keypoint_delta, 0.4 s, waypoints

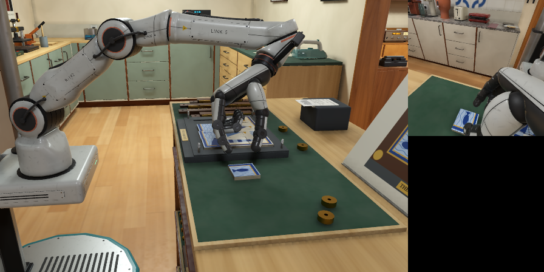R 84 277 674, 9 87 -49, -99 1 -16, 24, tips 21 35 176, 22 99 178, 9 62 105, -14 57 94, -31 55 85. Base. Camera 346, 0 36 93, 100 -1 0

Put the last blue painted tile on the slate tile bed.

R505533481497500500507500501t500500500i500499500m500500500r500500500l500500500 B500500500
